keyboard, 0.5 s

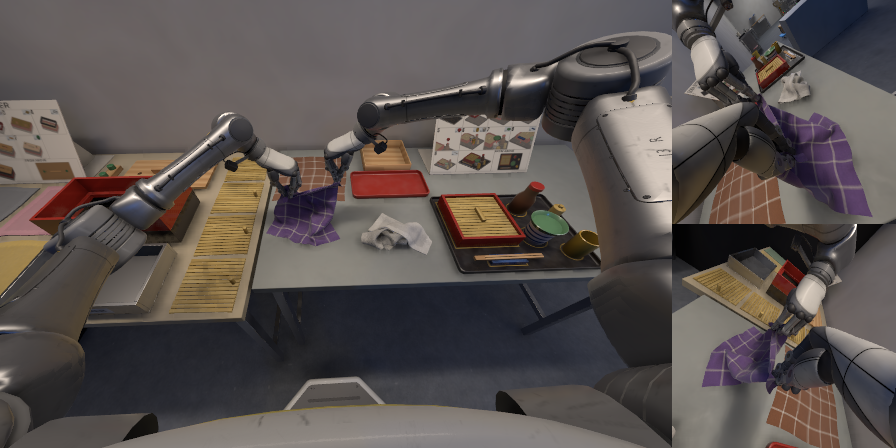R 9 455 561, 0 100 4, -99 0 13, 0, tips 19 52 134, 28 57 136, 6 48 132, -11 51 131. L -148 494 536, 0 100 3, -100 0 -5, 0, tips 17 -43 134, 25 -56 136, 7 -55 135, -11 -52 132. Base. Head -3 50. Camera 1452, 0 77 64, 100 0 0

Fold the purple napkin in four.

R> a3 f52 w39 L> a2 f48 w51
